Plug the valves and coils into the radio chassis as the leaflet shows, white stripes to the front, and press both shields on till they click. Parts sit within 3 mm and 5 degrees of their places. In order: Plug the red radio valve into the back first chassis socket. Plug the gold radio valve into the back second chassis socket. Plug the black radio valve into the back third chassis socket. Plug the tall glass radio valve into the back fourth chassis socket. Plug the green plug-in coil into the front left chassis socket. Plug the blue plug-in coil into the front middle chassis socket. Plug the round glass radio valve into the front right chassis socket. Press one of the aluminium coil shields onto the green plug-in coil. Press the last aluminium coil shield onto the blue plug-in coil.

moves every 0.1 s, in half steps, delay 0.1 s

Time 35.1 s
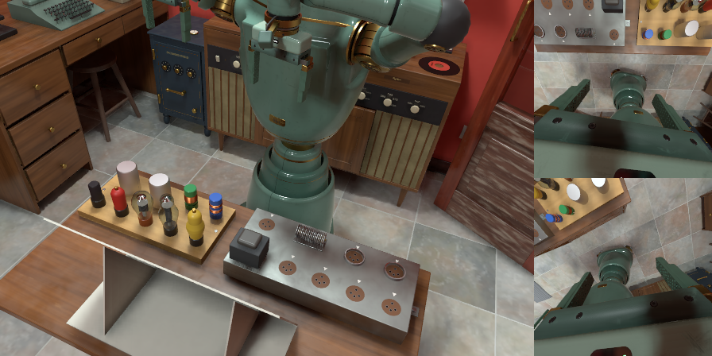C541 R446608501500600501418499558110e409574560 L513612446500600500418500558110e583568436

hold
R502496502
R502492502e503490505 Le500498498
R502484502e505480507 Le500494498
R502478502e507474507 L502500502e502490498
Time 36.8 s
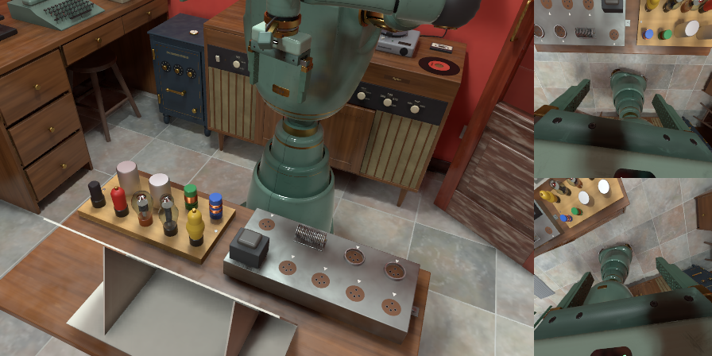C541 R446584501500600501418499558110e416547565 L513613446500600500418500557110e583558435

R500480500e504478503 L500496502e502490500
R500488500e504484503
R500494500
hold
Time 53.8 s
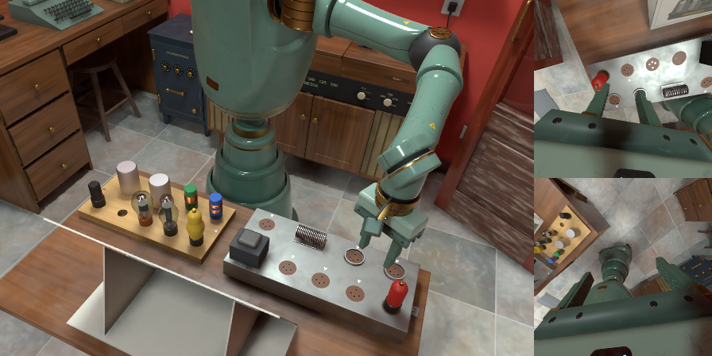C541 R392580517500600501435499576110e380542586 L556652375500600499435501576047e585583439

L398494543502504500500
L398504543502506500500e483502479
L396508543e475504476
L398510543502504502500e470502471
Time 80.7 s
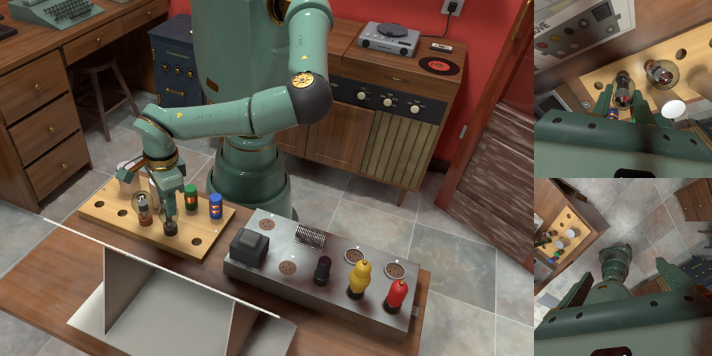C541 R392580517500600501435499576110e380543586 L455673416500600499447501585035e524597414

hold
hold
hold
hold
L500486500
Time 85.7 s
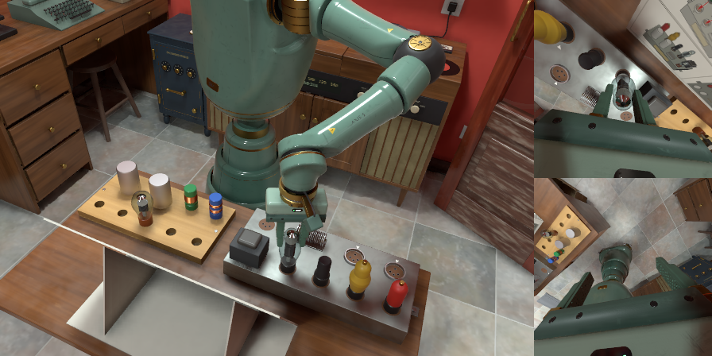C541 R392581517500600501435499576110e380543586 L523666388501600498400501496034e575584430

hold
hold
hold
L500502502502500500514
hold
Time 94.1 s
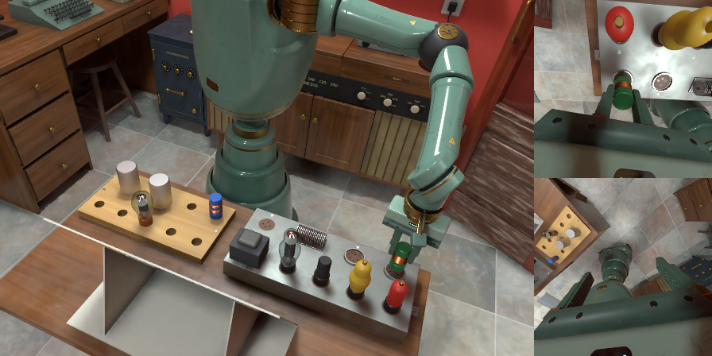C541 R392581517500600501435499576110e380543586 L581672389500600502416499554030e594585451

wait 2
L500500500500502500500
L500504500
L500508500
L502510502
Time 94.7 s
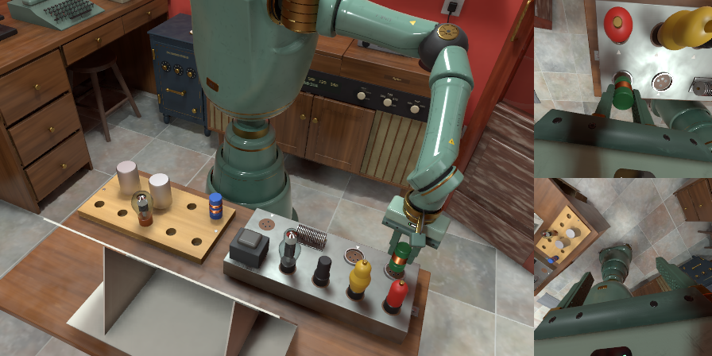C541 R392580517500600501435499576110e380543586 L581673389500600502416499555030e593585450

L502510502
L500508500
L500510500
L500512500
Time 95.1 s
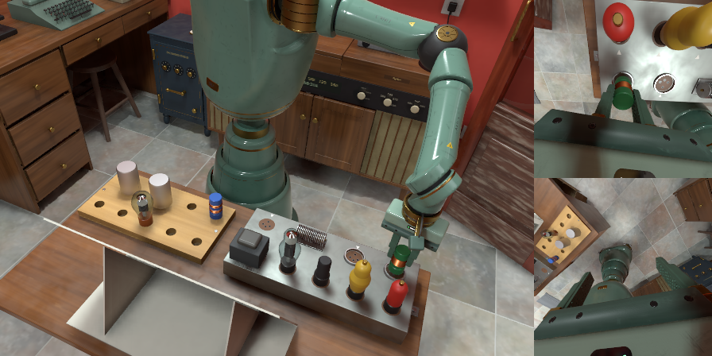C541 R392580517500600501435499576110e380543586 L581675389500600501416499555030e593585450

L498510500
L498510500e500506502
L498510500
L500512500
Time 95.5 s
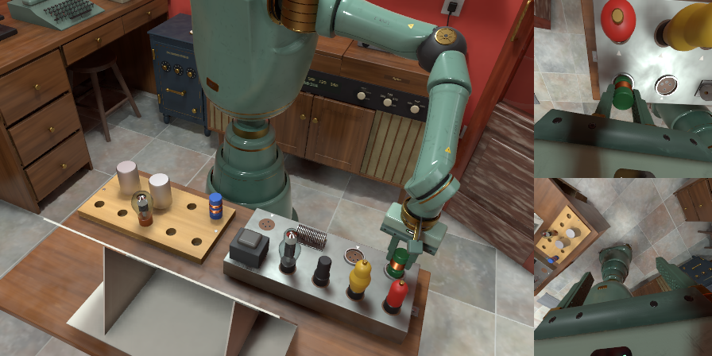C541 R392580517500600501435499576110e380543586 L581677389500600501416499555030e592586449

R500500498 L500516500
L500522500
L500502498500500500500
hold
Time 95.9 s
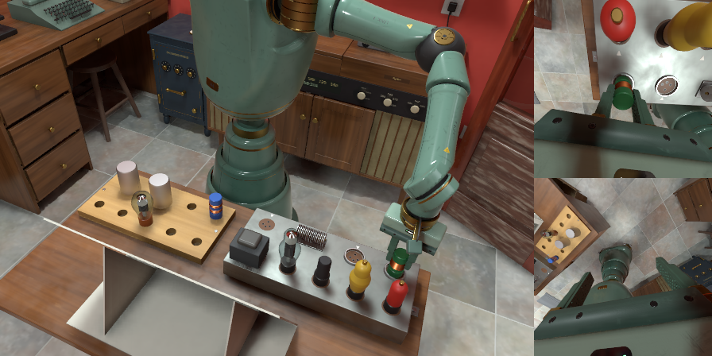C541 R392581518500600501435500576110e380543586 L581677389500600501416500555030e592587449

hold
hold
hold
hold
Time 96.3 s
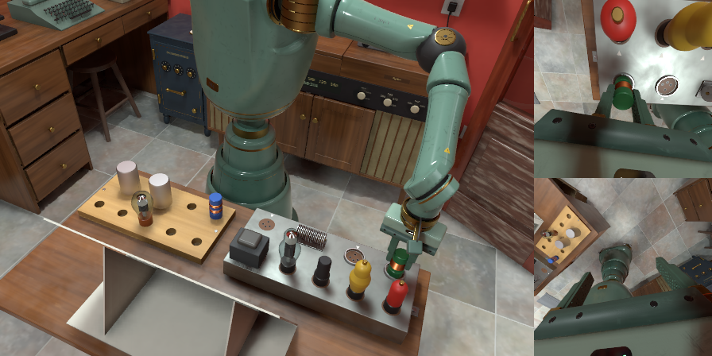C541 R392581517500600501435499576110e380543586 L581677389500600501416500554030e592586449

L500500500
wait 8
L500500500500500500517
hold
hold
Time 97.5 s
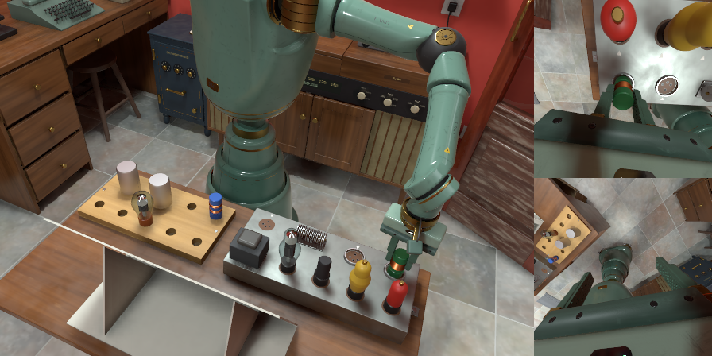C541 R392581517500600501435499576110e380543586 L581677389500600501416500554046e592586449

hold
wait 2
L500486502
L498470502
L491450505
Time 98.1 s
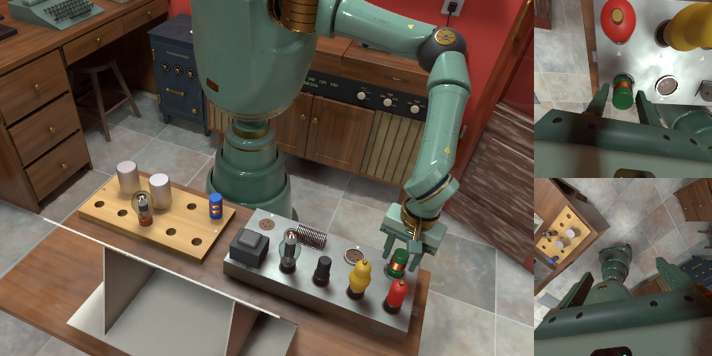C541 R392581517500600501435499576110e380543586 L581676389500600501416500555047e593586450

L482438510500502500500
L469438516
L454446521502504502500
L439460527502506500500e505490509
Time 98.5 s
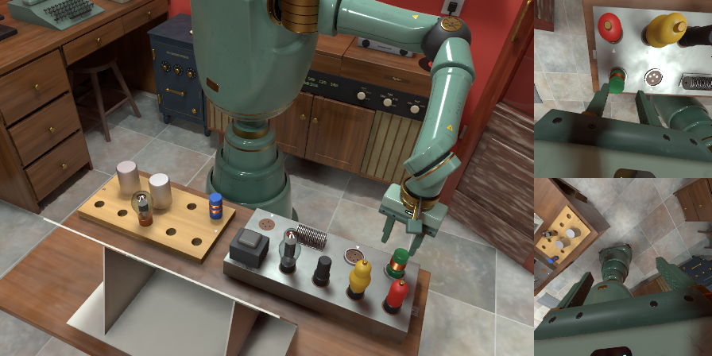C541 R392581517500600501435499576110e380543586 L577664391500600500417500555047e595582454

L424472533502506500500e503494507
L413484538500506500500e498496498
L405494540500506500500
L403504542502506502500
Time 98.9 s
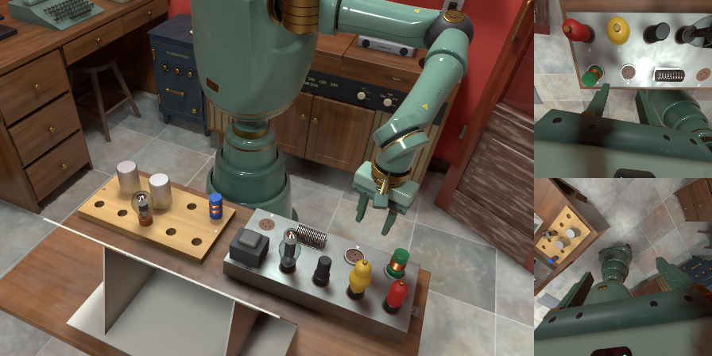C541 R392581517500600501435499576110e380543586 L562658397501600500419500559047e596580455

L402510544502506502500
L403512542502506500500
L401514542502508500500e469510451
L403516542500508502500e467518453
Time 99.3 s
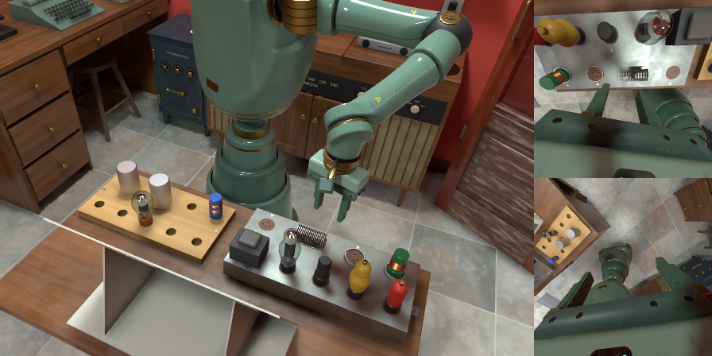C541 R392581517500600501435499576110e380543586 L540659406501600500422500563047e592579448

L405516542500508502500
L404516544500506502500
L405514542500506502500
L405514542500508500500
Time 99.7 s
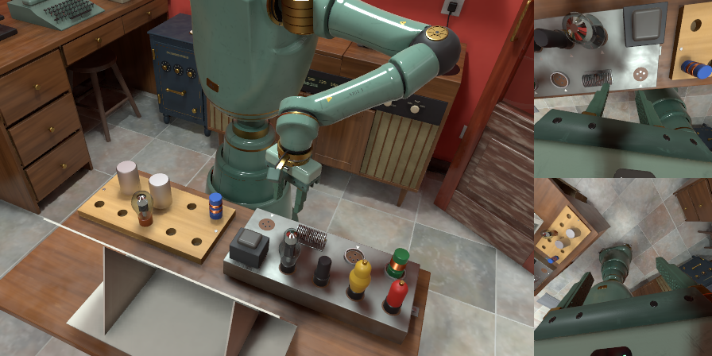C541 R392581517500600501435499576110e380543586 L519663415500600500425500567047e583582436

L403516542500508500500
L403518542500506502500
L405520540500506502500
L411522539500508500500e408520456
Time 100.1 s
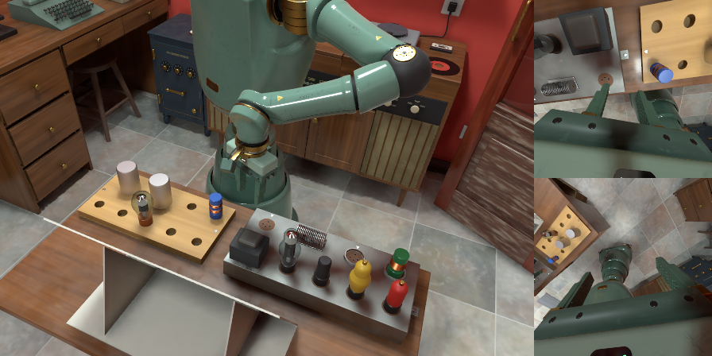C541 R392581517500600501435499576110e380543586 L498667424500600500429500570047e565587423

L422522535500506500500e412516467
L446522524500504502500
L472522514
L491512505
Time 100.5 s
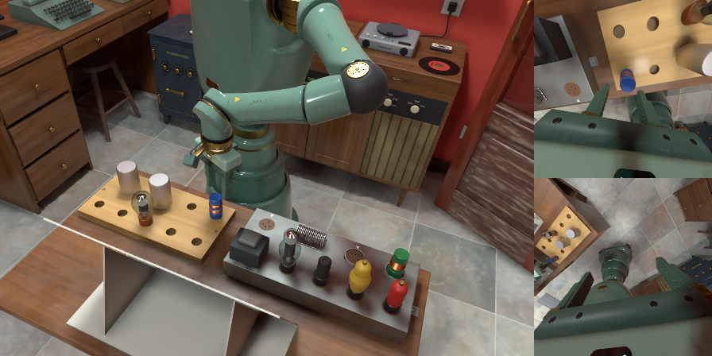C541 R392581517500600501435499576110e380543586 L482672431501600500432501573047e547591416

hold
hold
hold
L500510500
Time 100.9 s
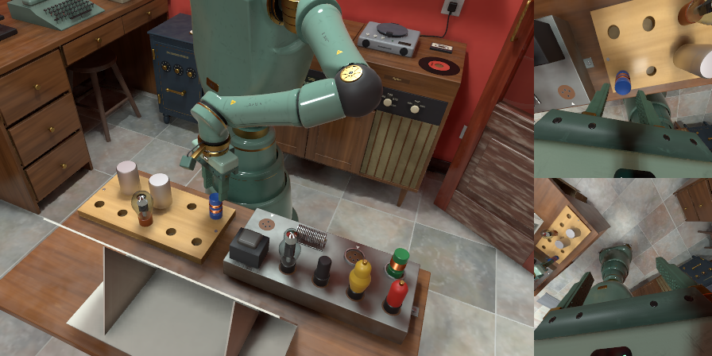C541 R392581517500600501435499576110e380543586 L481674432500600500432500574047e545592416

L500522500
L502534500
L502544500502500500500
L500540500
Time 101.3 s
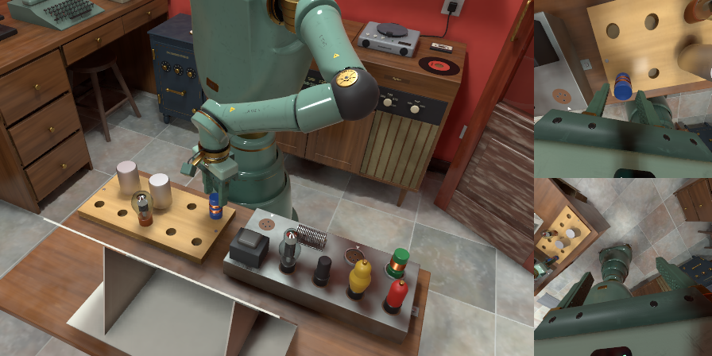C541 R392581517500600501435499576110e380543586 L481679431500600500432500574047e544594416

L500526500
L502512500
hold
hold
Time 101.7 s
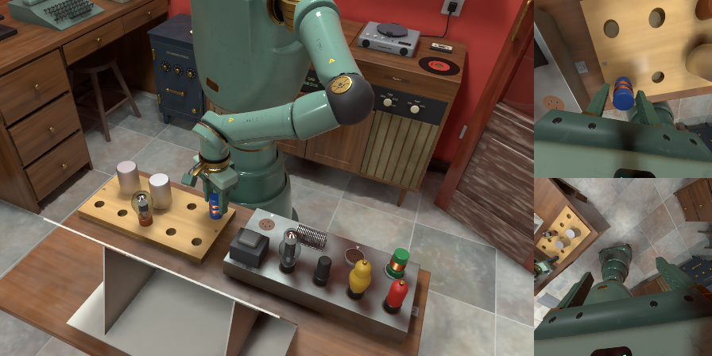C541 R392581517500600501435499576110e380543586 L481685431500600501432500574047e543597416

L500498500500500500492
hold
hold
L500500502500500500492
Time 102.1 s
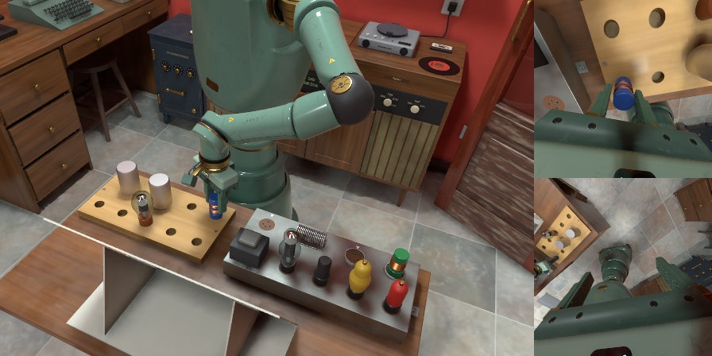C541 R392581517500600501435499576110e380543586 L481684431500600501432500574039e543597416

hold
L500500500500500500492
hold
hold
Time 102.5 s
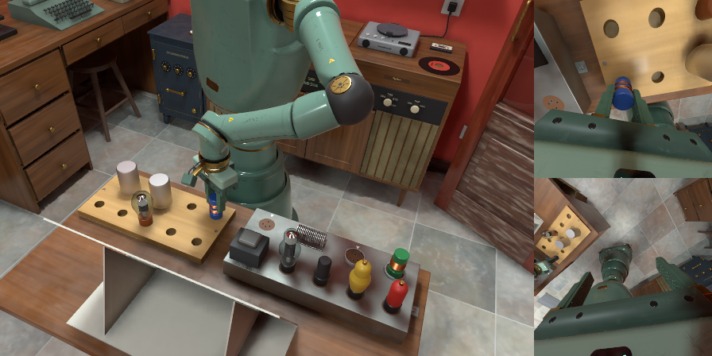C541 R392581517500600501435499576110e380543586 L481684431500600501432500574030e543597416

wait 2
L502484500
L502466500
L509448497
L519438493500498500500
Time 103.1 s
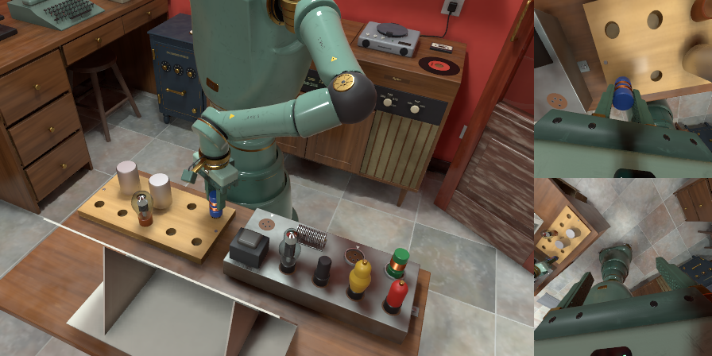C541 R392581517500600501435499576110e380543586 L481681431500600501432499574030e544596416

L539438484500494500500
L560446475500490498500
L580456467500488498500
L593466461500486500500
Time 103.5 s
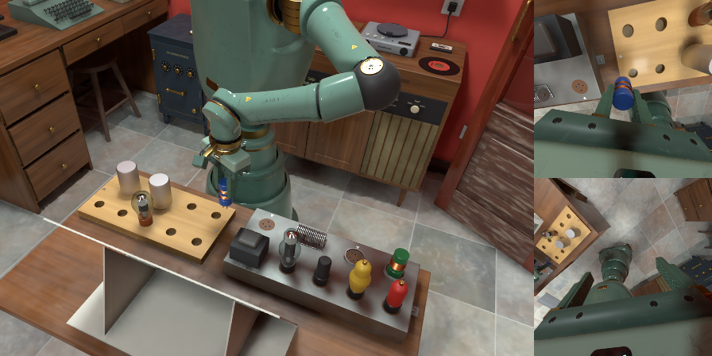C541 R392581517500600501435500576110e380543586 L491667427500600500429499570030e561588421

L599476458500484500500
L602482457500484498500
L602486457500484498500e578482562
L604490457500484500500e569488567
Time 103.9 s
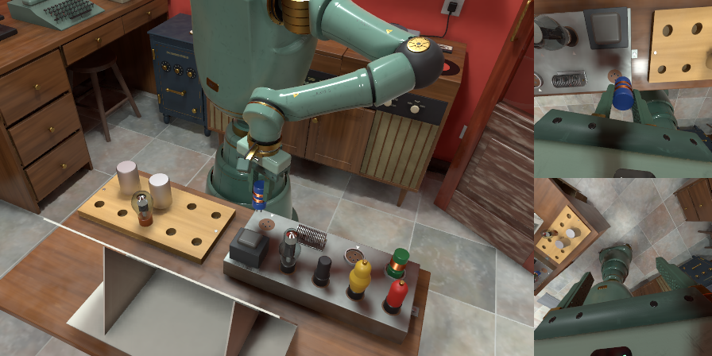C541 R392581517500600501435500576110e380543586 L512662418500600501421499561030e580582434

L604492457500484500500e559490565
L602494457500484498500e548488558
L602498457500484498500e537490550
L600502456498484498500e526494540
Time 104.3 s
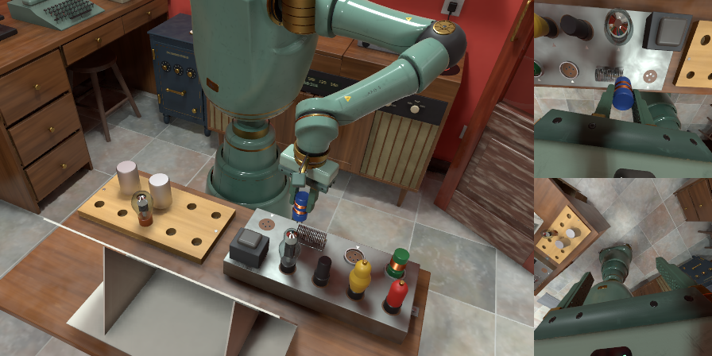C541 R392581517500600501435500576110e380543586 L534660409499600501414499551030e591580447

L599508458498484500500e521502535
L595518462500486500500
L575530469500488500500
L554540478498492498500
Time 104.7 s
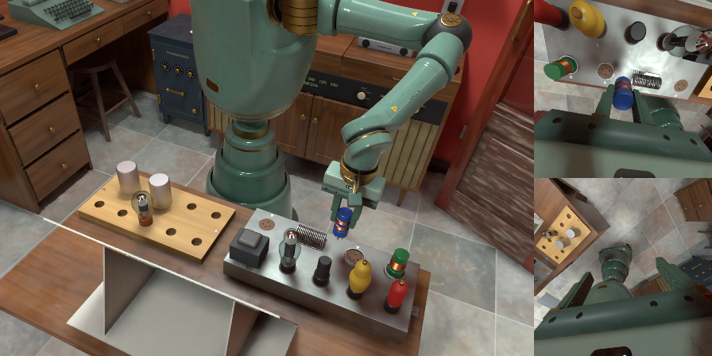C541 R392581517500600501435499576110e380543586 L553663401499600501409498542030e594580452

L528540486498496498500
L509534495
L500518500
hold
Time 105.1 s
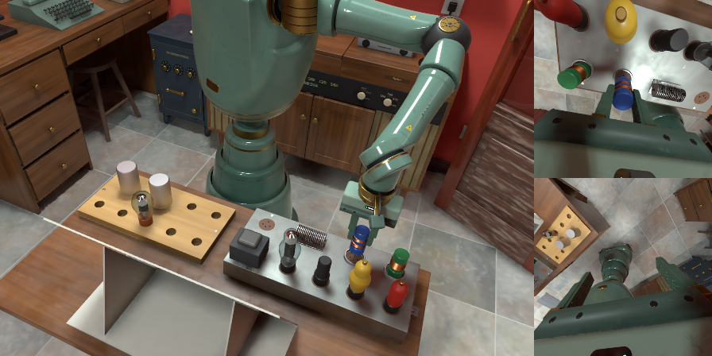C541 R392581517500600501435499576110e380543586 L561672398500600501408499539030e593582450

hold
hold
L500500500
L500502500
L500506500
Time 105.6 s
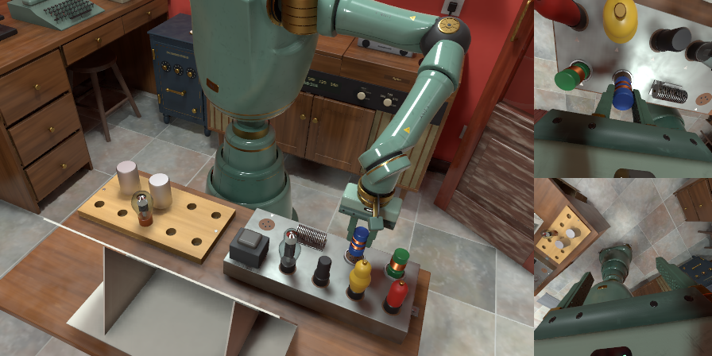C541 R392581517500600501435499576110e380543586 L560672398500600501408499539030e593582450

L500508500e502508502
L500510500
L500510500
L500510500
